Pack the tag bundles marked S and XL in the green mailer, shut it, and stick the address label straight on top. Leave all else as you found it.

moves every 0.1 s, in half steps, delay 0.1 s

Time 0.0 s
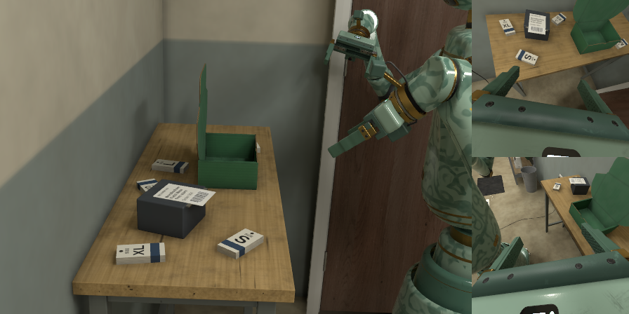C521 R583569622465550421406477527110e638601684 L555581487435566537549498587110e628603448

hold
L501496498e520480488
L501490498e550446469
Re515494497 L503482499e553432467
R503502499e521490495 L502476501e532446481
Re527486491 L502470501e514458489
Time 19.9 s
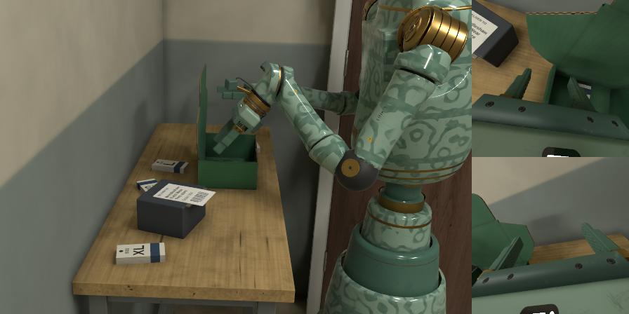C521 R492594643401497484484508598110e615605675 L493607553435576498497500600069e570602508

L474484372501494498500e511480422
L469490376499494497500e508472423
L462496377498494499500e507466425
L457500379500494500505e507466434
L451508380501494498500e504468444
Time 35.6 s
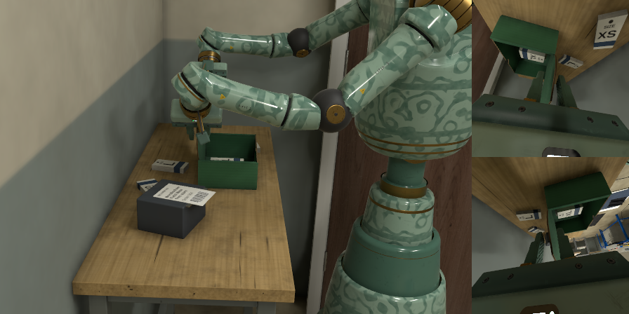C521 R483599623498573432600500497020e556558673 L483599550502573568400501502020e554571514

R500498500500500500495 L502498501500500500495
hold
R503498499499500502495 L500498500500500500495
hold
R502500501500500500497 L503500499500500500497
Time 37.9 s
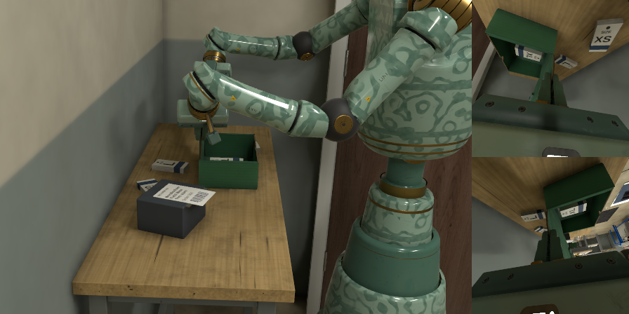C521 R485599623486573434598500479002e563562679 L485599550489573567401500484002e561578514

R523500485500560500500 L522502509498438499500e578546540
R522502484500558500500e549530510 L520502513498440499500e573536547
R521500481500558500500e539534493 L520502517498440499500e570528556
R520500479500560500500e530538477 L521502520500440500500e566522563
R516500477500558500500e521542459 L519502521500440500500e560516549
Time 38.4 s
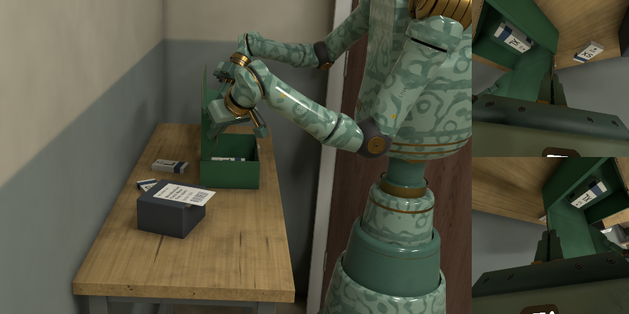C521 R492598620449573454567501426002e579573684 L491599553451573548429500429002e585590529

R513502475498558499500 L516502522500442500500e549512519
R512502472498558504500 L515504523499442502500e539510498
R513504471498558508500 L517506524502442505500e534508491
R514506473498554512500 L518510525503446513500e532506490
R516510474496550521500 L519514524503450520500e538506492
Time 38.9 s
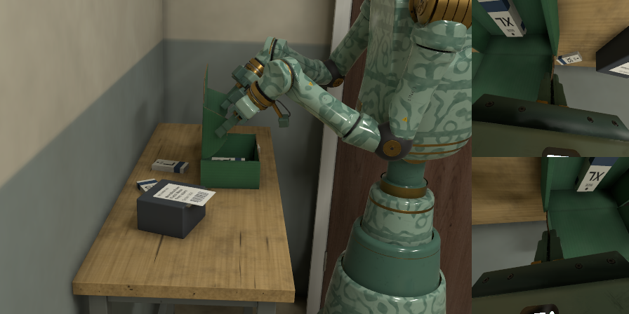C521 R495599614431571484523501403002e584583669 L495599558432571518473499404002e595593531

R522520480494540533500 L524522519506462532500e554510478
R528528485495526545500e560522493 L529528513506474546500e571510462
R530534491499514554500e559512521 L530536507504488554500
R528536494503506555500e551504524 L528540503503496555500
R524538497504500554500e539504516 L524540501501500555500
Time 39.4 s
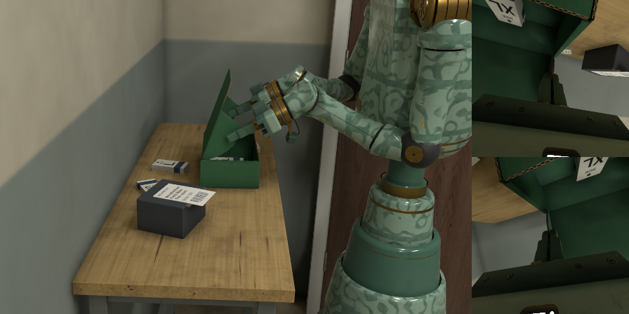C521 R501604611410543507490497401003e597591661 L501604562410543496506502400002e610595525

R520540497504500549500e526504502 L522540505499502549513
R513528497506500532500e512504495 L517528506500504531500
R504510497504500513504 L509512505
L522500500499500502500
L547496500496500500500
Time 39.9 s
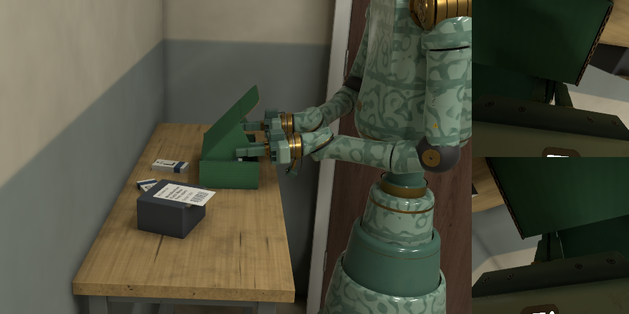C521 R505611610401510507492494400002e603591662 L506612562401510497504505400016e616594519

L557486498482508495500
L549476496465514489500
L526468493449518485500
L505462491437522483500e489496456
L489458486431522480500e461498449
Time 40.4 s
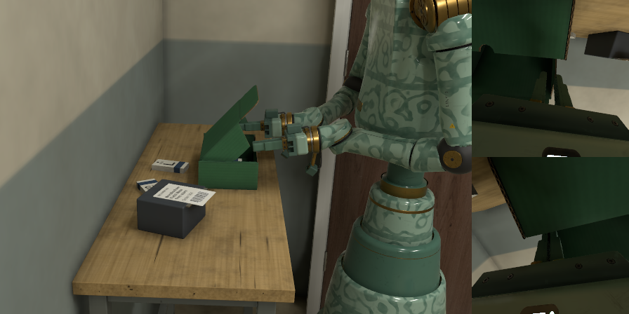C521 R505611610401510507492495400002e603591662 L517607561401517502495482402015e626592513

L481456481431520480503e444500455
L468450475433518477500e427502471
L457442466434516471507
L443434466437516465500
L438432477443516462509
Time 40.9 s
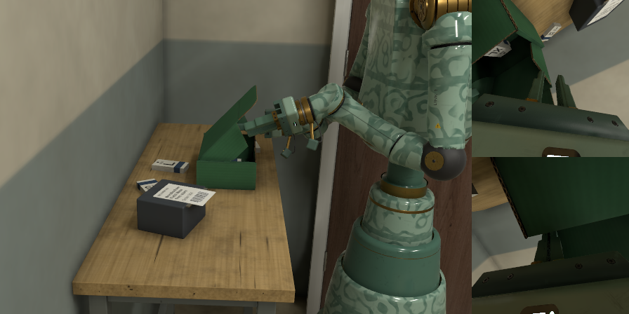C521 R505611610401510507492495400002e603591662 L510594555408539502470433432022e610593504

L446440504452520462500
L462448534461526462511
L480460569468532466500
L497468597472538467500e431468611
L503480576482528477500e448472561
